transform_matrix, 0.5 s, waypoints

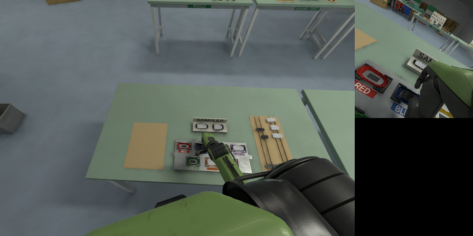R 390 -250 28, 5 9 -100, 94 -34 1, 14, tips 17 26 106, 17 67 108, 7 43 74, -10 40 66. Base. Camera 117 -21 822, 52 -16 -84, -29 -96 0
matrix: 0.334 0.941 0.046 0.390 0.937 -0.337 0.086 -0.250 0.096 0.014 -0.995 0.028; gripper: 0.014; thumb: 0.017 0.026 0.106; index: 0.017 0.067 0.108; middle: 0.007 0.043 0.074; ring: -0.010 0.040 0.066
base: 0.000 0.000 0.000

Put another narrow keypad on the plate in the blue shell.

matrix: 0.317 0.944 0.097 0.275 0.946 -0.321 0.036 -0.410 0.065 0.081 -0.995 0.028; gripper: 0.022; thumb: 0.016 0.021 0.106; index: 0.016 0.073 0.108; middle: 0.007 0.043 0.073
